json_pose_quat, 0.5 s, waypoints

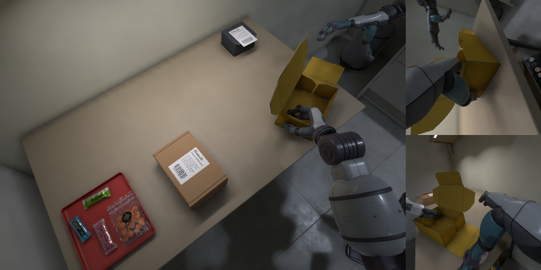R 659 -388 131, 12 66 -74, 97 7 22, 119, tips 21 -43 131, 30 160 130, 5 160 132. L 758 -62 40, 69 -10 -71, 11 99 -3, 11, tips 20 -47 151, 30 -80 154, 5 -78 154. Base. Camera 846 435 776, 22 -40 -89, -91 -41 -4
{"right": {"position": [0.659, -0.388, 0.131], "rotation": [0.180, -0.606, -0.710, -0.310], "gripper": 0.119, "thumb": [0.021, -0.043, 0.131], "index": [0.030, 0.160, 0.130], "middle": [0.005, 0.160, 0.132]}, "left": {"position": [0.758, -0.062, 0.040], "rotation": [0.378, 0.044, 0.924, -0.035], "gripper": 0.011, "thumb": [0.020, -0.047, 0.151], "index": [0.030, -0.080, 0.154], "middle": [0.005, -0.078, 0.154]}, "base": [0.000, 0.000, 0.000]}

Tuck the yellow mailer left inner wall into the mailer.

{"right": {"position": [0.639, -0.365, 0.150], "rotation": [0.069, -0.459, -0.836, -0.292], "thumb": [0.021, -0.044, 0.130], "middle": [0.005, 0.160, 0.131]}, "left": {"position": [0.759, -0.062, 0.038], "rotation": [0.375, 0.043, 0.925, -0.035], "gripper": 0.000, "thumb": [0.027, -0.068, 0.143], "index": [0.029, -0.064, 0.149], "middle": [0.006, -0.068, 0.150]}}
